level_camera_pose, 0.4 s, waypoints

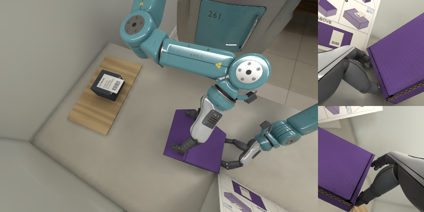R 28 424 92, -52 84 14, -33 -4 -94, 93, tips 15 -7 124, 21 102 125, 4 101 125. L 183 626 45, -85 47 25, 25 -7 97, 57, tips 15 -11 124, 22 -83 125, 4 -83 125. Base. Camera 657, -10 93 37, 99 10 0
R507606273448584514467496406093t500500500i500500500m500500500 L546656261415547525525493597057t500500500i500500500m500500500 B500500500

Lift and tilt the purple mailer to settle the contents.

R494616277465593509466497406092t508501500i501499499 L542652262425562522525495597059t506501500i502500500m500499500
